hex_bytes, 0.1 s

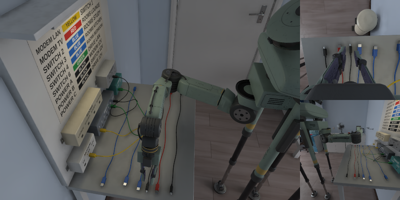R -8 822 449, -5 97 -25, -98 1 20, 24. Base. Camera 894, 0 67 75, 100 0 0

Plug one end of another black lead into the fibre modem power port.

7CF8038877F5801814CCB800800800
